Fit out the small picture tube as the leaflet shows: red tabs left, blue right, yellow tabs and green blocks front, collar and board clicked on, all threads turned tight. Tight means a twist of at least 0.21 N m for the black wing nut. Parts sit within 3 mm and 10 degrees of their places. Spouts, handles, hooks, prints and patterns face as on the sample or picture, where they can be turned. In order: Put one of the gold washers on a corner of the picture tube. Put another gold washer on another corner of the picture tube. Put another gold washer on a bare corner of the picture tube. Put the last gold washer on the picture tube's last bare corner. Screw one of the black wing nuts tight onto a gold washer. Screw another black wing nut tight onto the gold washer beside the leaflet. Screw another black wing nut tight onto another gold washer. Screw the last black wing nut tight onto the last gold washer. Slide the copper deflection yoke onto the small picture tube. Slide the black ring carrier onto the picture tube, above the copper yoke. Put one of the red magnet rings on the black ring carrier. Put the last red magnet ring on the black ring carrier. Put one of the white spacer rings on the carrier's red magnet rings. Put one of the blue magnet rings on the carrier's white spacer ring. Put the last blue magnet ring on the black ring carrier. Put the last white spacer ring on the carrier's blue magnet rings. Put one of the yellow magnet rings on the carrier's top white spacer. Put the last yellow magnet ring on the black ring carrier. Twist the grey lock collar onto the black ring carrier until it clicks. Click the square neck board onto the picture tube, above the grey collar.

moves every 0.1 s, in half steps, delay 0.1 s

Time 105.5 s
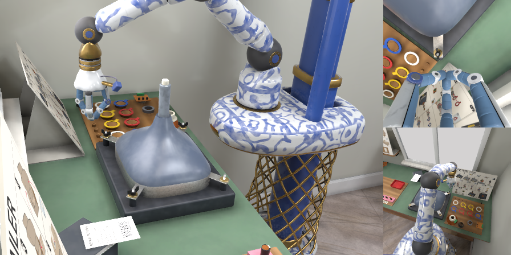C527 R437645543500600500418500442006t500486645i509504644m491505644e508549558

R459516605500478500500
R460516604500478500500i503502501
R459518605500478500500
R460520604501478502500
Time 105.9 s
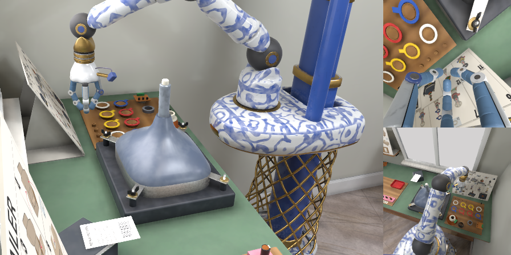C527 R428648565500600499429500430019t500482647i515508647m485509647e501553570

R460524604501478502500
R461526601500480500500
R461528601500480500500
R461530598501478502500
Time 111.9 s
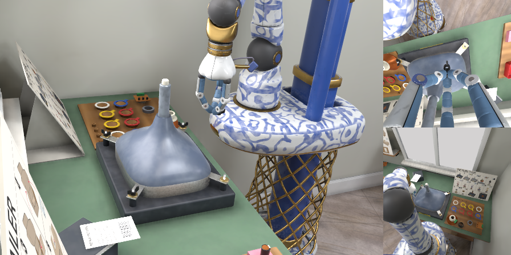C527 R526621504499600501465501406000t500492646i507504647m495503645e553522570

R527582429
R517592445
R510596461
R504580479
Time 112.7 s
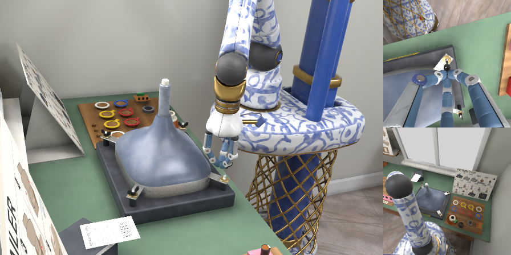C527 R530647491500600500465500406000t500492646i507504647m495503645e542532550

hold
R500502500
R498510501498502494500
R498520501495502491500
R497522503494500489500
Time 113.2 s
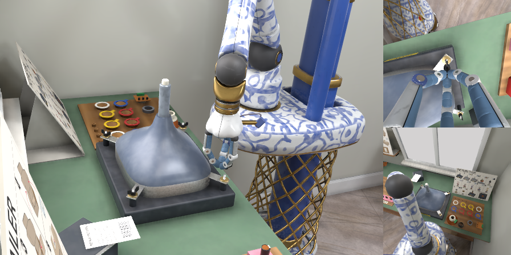C527 R530649491502600499464500407000t500492646i507504647m495503645e540533550

R498520501494500489500
R500512500495500494500
R502506499
R501502502
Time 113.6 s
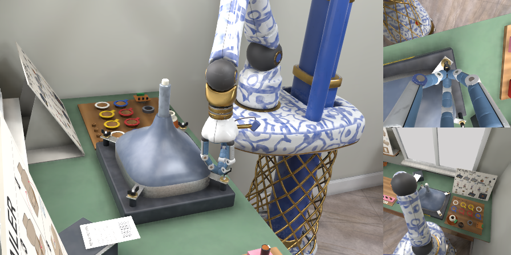C527 R530652491508600495464498407000t500492646i507504647m495503645e537534550

R498502504
R497500503
R497500500t501512494i488487490m506496497
R499500498
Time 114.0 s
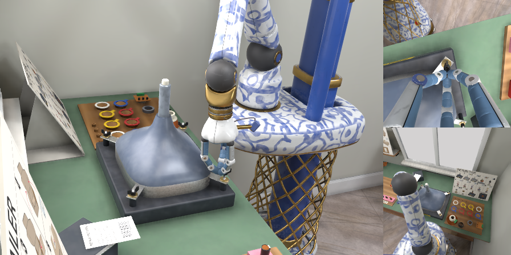C527 R530653491508600495464498407000t500492646i507504647m495503645e537534550

R500502497
R502504499t501509495i491490493m502499498
R501506502
R501510502
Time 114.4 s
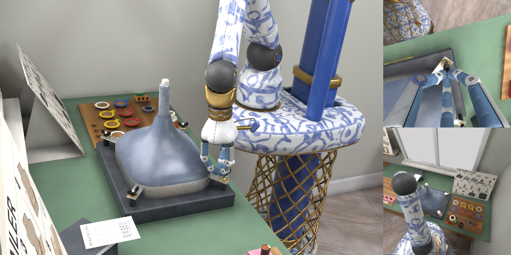C527 R530653491508600495464498407000t500492646i507504647m495503646e537534550

R501512502
R500508500
hold
Rt501510494i490489492m504498498
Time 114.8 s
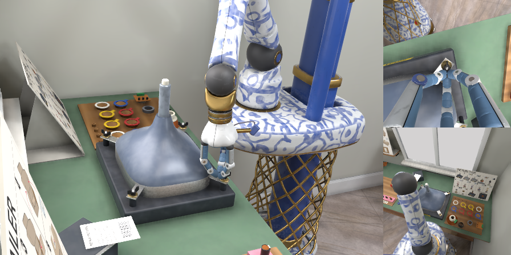C527 R530655491508600495464498407000t500492646i507504647m494503645e536535549

Rt501510495i491490493m503498499
R500500500501498502500t500508496i493492495m502499499
R504500502503486507500t500503499i498497499m501500500
R508502501506474513500t500499500i501500500m499500500
R511502501506468511500t500498500i501500500m499501500
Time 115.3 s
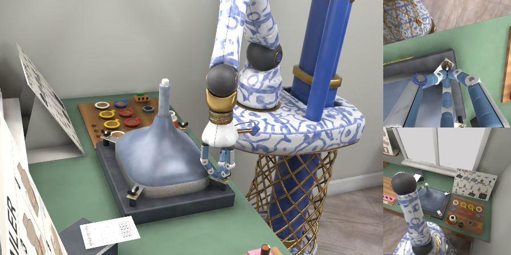C527 R530655491504600497471499404000t500491646i507505647m494503646e538535548

R514502501505466506500t500497500i503500500m499501499
R517502502503466503500t500497500i504500500m499501499
R521502501500468500500t500493500i510502500m496503499
R524500498500468500500t500486501i518505501m491507499
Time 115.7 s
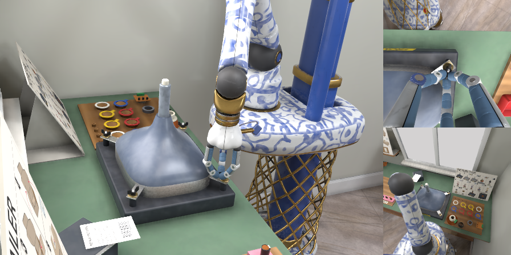C527 R532655491500600500494500400005t500489646i503508645m489505647e539535547

R526502497500466500500t500479500i526509501m486511499
R523502494500466500500t500480500i521507501m486510499
R520500489500468497500t500493500i508503501m493505501
R525500474500472497500t500502501i500500501m499500501
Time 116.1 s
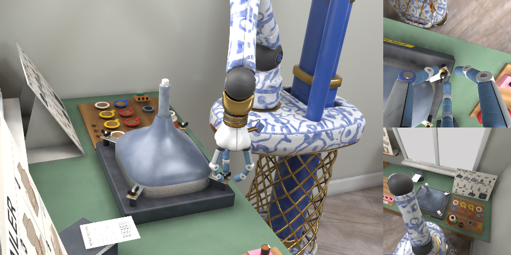C527 R537655490500600500519500402046t500468646i527515646m475515646e539536546

R527500460500480500500
R509500457500488500500t500503500i497499500
R487500462t500504499
R468500477
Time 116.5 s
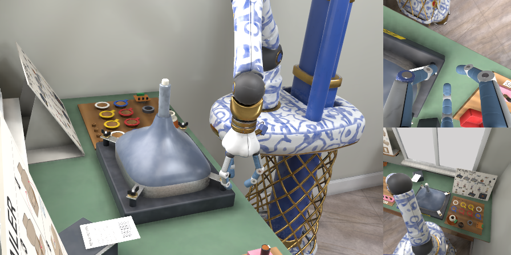C527 R540655482500600501532501405042t500469647i525514647m476514647e538539541

R461500496t500504499
R464500519498500501500
R475502533
R497500541
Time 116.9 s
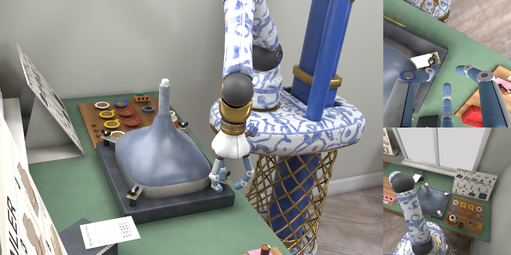C527 R533656483500600500531500405038t500475646i524514647m476514647e535539543

R517500537t500497501
R535500521
R542500502t500497501
R536500481t500498500
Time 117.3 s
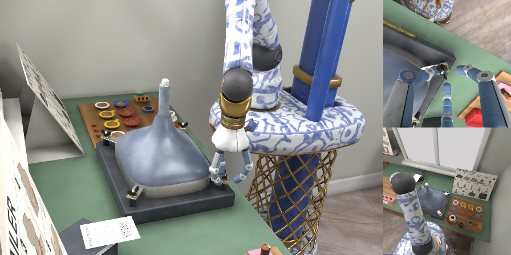C527 R537656488500600500532500405040t500472647i524514647m476514647e538536545

R524500466
R501500460t500501500
R481500464t500503499
R465500482t500504499
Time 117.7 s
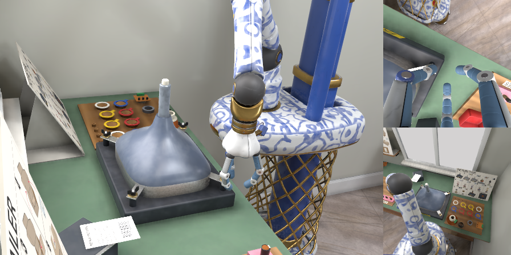C527 R540656482500600500532500405042t500469647i524514647m476514647e538540541

R459500500t500505499
R465502520
R479502535
R501500540
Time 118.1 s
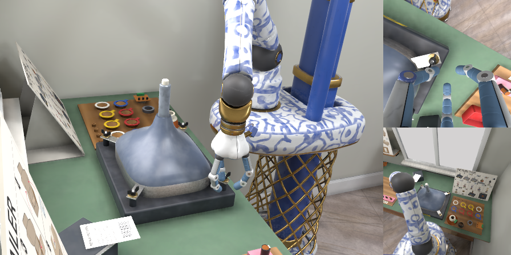C527 R533656483500600500531500405037t500476646i524514647m476514647e535539543

R519498536t500497501
R536500520t500496501
R546500499
R536500478t500498500
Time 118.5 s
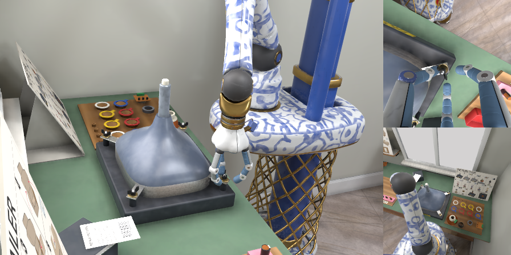C527 R537656489500600500532500405040t500472647i524514647m476514647e538536545

R520500464
R499502460
R480500465
R465500485t500504499
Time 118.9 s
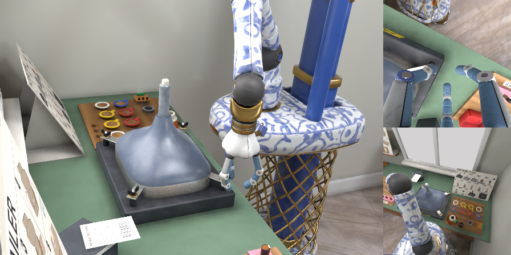C527 R540656482500600500532500405042t500469647i524514647m476514647e538540541

R458500503
R465500523t500502500
R482500538
R506500539
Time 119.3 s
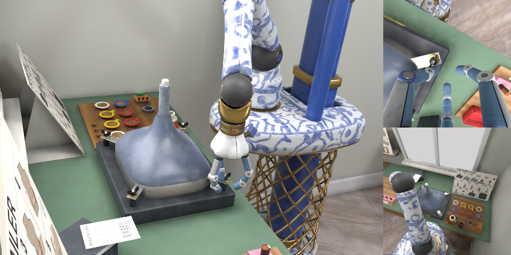C527 R532656483500600500531500405038t500475646i524514647m476514647e535539544

R524500532t500497501
R538500515t500497501
R544500498t500498501
R534500475
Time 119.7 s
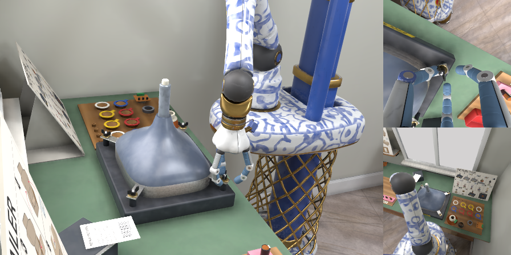C527 R537656488500600500532500405040t500472647i524514647m476514647e539537545

R515500462
R494502461
R476502468
R463500486t500503499
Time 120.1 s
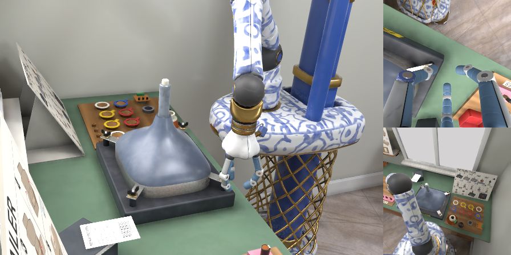C527 R539656481500600500532500405041t500470648i524514647m476514647e538540540

R459500507t500503498
R469500528t500501499
R486500540
R509500537
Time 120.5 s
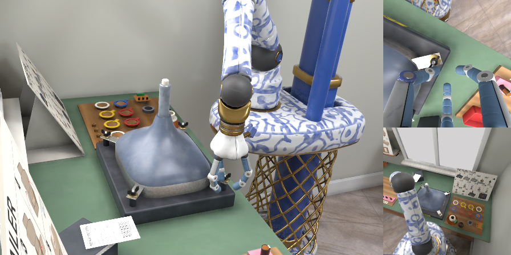C527 R532656484500600500531500405038t500475645i524514647m476514647e535539544

R527500527t500497501
R538500508t500497501
R539500491t500498501
R528500475
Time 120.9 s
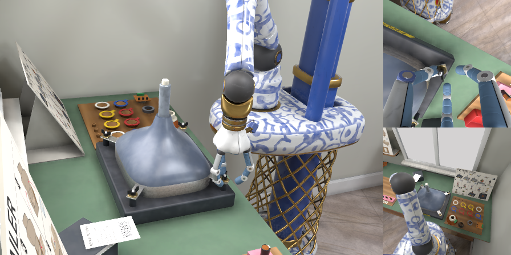C527 R537656488500600500532500405041t500471647i524514647m476514647e538537544

R516500466t500502500
R510500474t500505499
Rt500511498
Rt500516496
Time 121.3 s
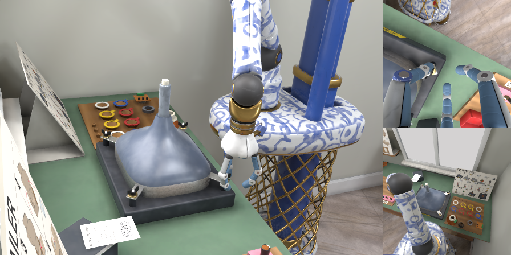C527 R540656484500600501531501405048t500460649i524514647m476514647e539539542

Rt500518496
R504502492t500516495i503502500m497502500
R502500506t500517495
R503500516497502500500t500518494
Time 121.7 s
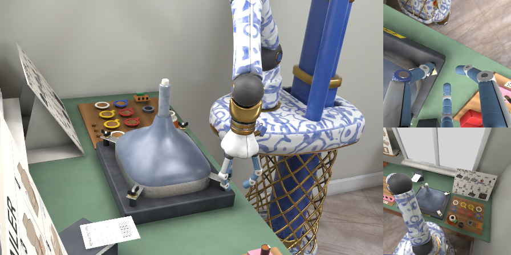C527 R540656484500600501531501405048t500462648i525515647m475515647e539538542

R503500500499512498500t500516495
R500498477500522500500t500512496
R494498464500528500500
R488498463498530501500t500511496
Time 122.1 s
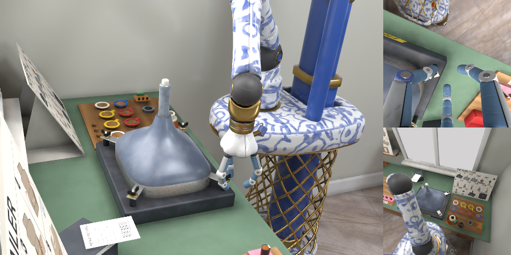C527 R539657484500600501521501402047t500468646i527516647m473516647e539539541

R484500467497528500500t500513496
R480500469497526500500t500516495
R483500475t500519495
R486500480497504503500t500523494
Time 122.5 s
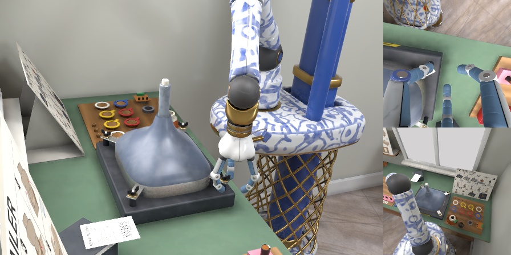C527 R537656481501600502501502400053t500460648i527516647m473516647e539540539

Rt500525494
Rt500527493
Rt500529492
R492500486t500526492i504502500m496502500
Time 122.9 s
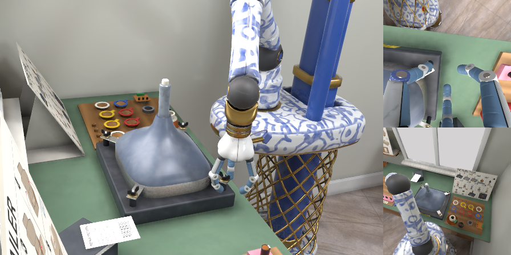C527 R537656480500600502499502400053t500460648i527516647m473516647e540540539

R494500492t500526492
R499500498t500526491
R500496500
R499488496t500522492
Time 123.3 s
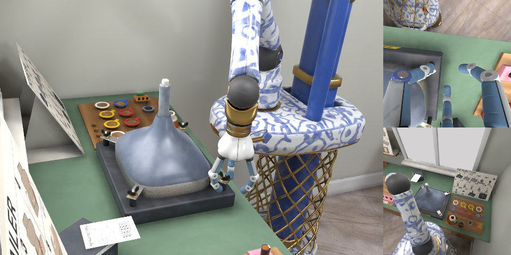C527 R537657482500600501499501400054t500466646i531518647m469518647e540539540

R499470493497498500500
R497450493t500520492i499499500m501499500
R488422502498494501500
R481408518500490500500t500500501
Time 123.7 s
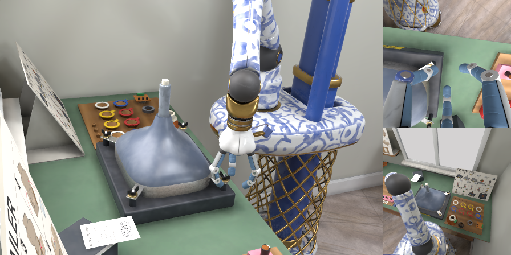C527 R537649482500600500500500400042t500483640i531518647m469517647e542535546

R478406536500488500500t500484507
R469408548500488500500t500481507
R464416560502486499500t500486504
R461426573502486499500
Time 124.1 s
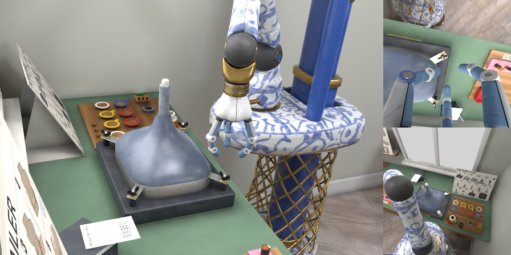C527 R531630490500600499508499400050t500470646i530517647m470517647e546526561

R459440582502486499500
R455452588500486500500
R453464595501486502500
R454476599503486500500
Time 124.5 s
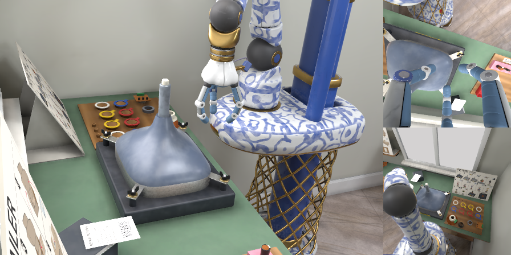C527 R523618508500600499519499402052t500466647i530517647m470517647e556521576

R456490602503486500500
R455502603503486500500
R456512605501486502500
R458522604500486500500
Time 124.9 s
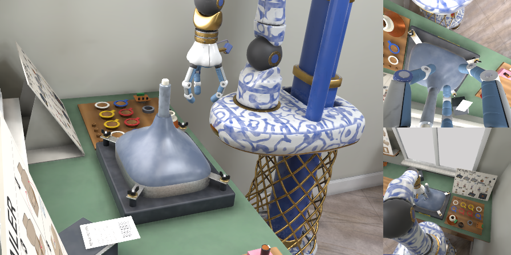C527 R513617530500600500529500404052t500466647i530517647m470517647e564520584

R461530601503486500500
R462538600503486500500
R464544599501486502500
R465550597501486502500
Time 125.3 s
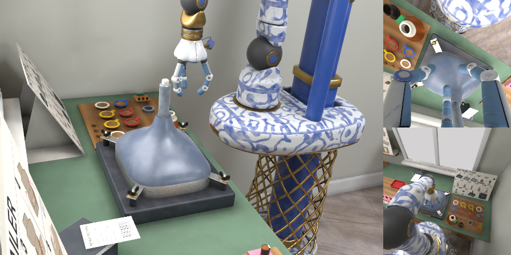C527 R505624551501600499539499408052t500466647i530517647m470517647e564520586

R467554593501486502500
R469560592503488500500
R472566587504488502500
R474572583503486503500
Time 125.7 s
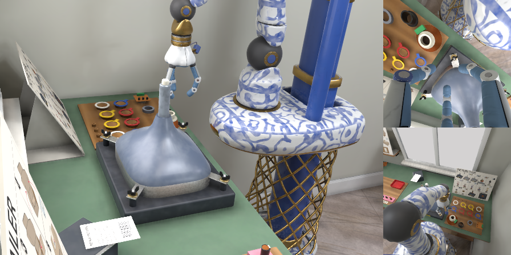C527 R499635570501600499548499412052t500466647i530517647m470517647e556520586

R476578576501486502500
R480580568501486502500
R488568546501488502500
R496548524501492502500
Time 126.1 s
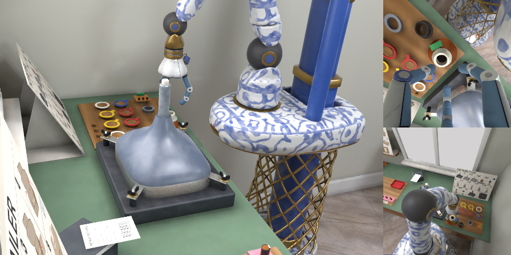C527 R494651585501600499557499418052t500466647i530517647m470517647e540524586

R498526510
R497510503501498502500
hold
hold
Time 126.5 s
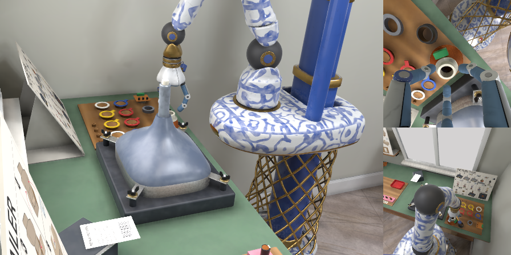C527 R494656587500600500559499419052t500466647i530517647m470517647e536525586

R500516500
R500532500t500503500i497499500m503499500
R500530500t500505500i495498500m505498500
R501516502t500505500
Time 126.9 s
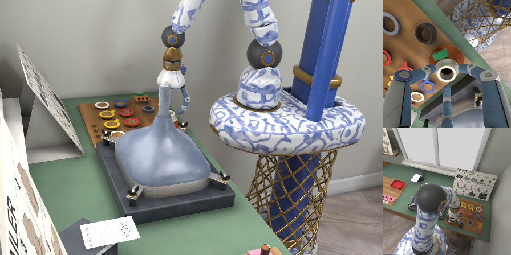C527 R494660587500600500559500419050t500467647i529517647m471516647e531527586

Rt500505500i495497500m505497500
Rt500505500i496497500m504497500
Rt500505500i496497500m504497500
Rt500501500i495497500m500499500
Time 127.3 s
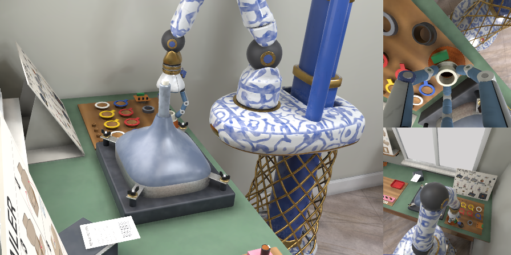C527 R494662587500600500559500419038t500473647i523513647m476514647e531527586

Rt500506498i494497498m506496498
R502498499t500516493i482490491m519489491
R499488498t500521490i476486486m526485486
R500474497500502500500t500522490i476486485m526485485
R501458494500508500500t500523489i473484483m529484483
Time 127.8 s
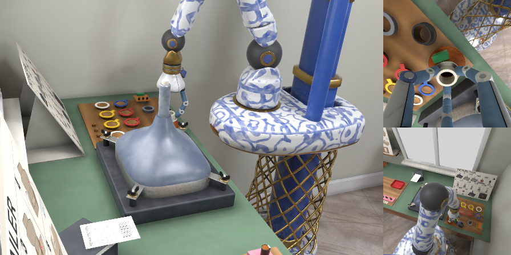C527 R494660587500600500559500419035t500475646i521513646m477513647e533526586

R500442490500514500500t500525488i471482481m531482480
R498420481500522500500t500526486i470482479m532481478
R497404471500528500500
R498396466500530500500
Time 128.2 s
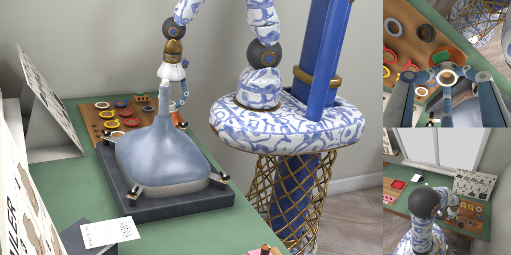C527 R494646584500600500548500412034t500475646i521512646m478513646e548522586

R497396461500528500500
R498396456500528497500
R498398450500530497500
R497400446500530500500
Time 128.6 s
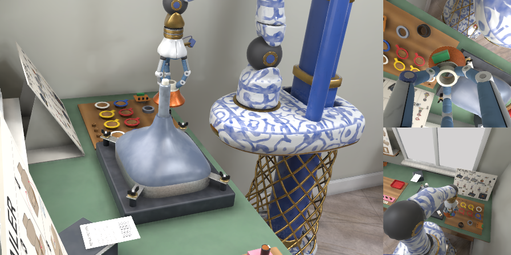C527 R494625575500600500528500404034t500475646i521513646m478513646e562520587

R498404440500530500500
R497408436499530498500
R497412430499530498500
R498418424499528498500
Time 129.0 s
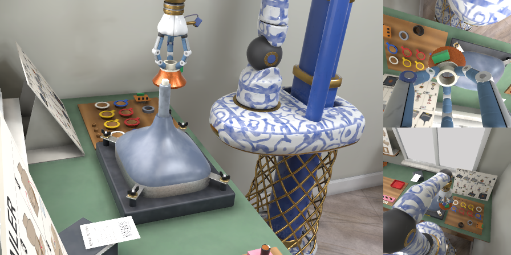C527 R493605562500600501506501400034t500475646i521513646m478513646e566520587

R497422420499528498500
R496430413499530498500
R497440407498530501500
R498452402498528501500
